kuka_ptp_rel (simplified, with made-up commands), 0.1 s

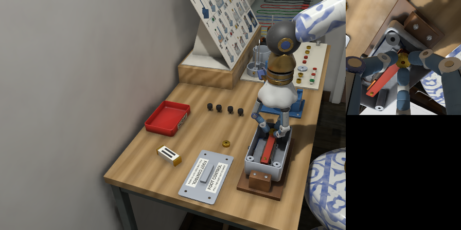R joints -30 -11 -16 131 -4 60 -172, 326 53 82, 0 0 -100, -99 -13 0, 17, tips 0 -17 145, 14 8 145, -15 8 145. Torso joints 415. Base. Camera 235 748 638, 39 -71 -59, -90 -42 -10

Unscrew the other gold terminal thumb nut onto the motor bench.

PTP_REL {A1 1.10, A2 -0.05, A3 1.03, A4 -0.18, A5 0.18, A6 0.30, A7 7.75}
GRIP(18.0)
SET_thumb({thumb_x 0.0, thumb_y -1.0, thumb_z 0.0})
